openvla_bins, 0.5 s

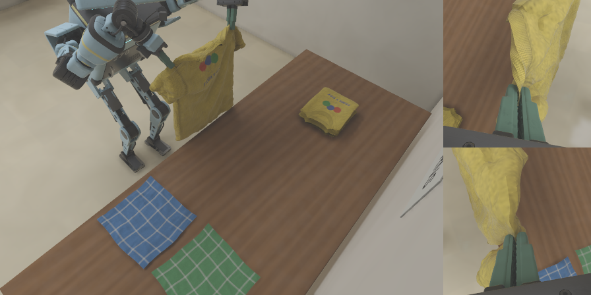R -174 -278 1077, 50 50 71, 60 39 -70, 2. L 35 -460 1226, -5 95 30, -82 -21 54, 2. Base. Camera 1903, 4 -61 -79

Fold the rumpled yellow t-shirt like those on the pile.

128 128 128 128 128 128 4 128 128 128 128 128 128 0 128 128 128
